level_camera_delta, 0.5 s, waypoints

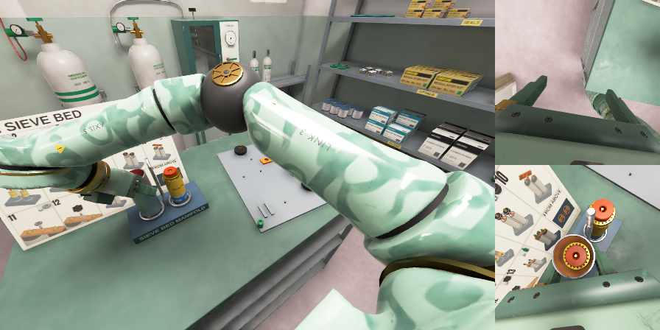R -266 335 302, 14 85 51, 97 -1 -25, 52. L -515 228 -52, 0 100 0, 83 0 56, 110. Base. Head -34 40. Camera 460, 0 65 76, 100 0 0

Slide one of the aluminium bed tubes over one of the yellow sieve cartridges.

R500511500500500500490 L500500500 B500500500 E501500
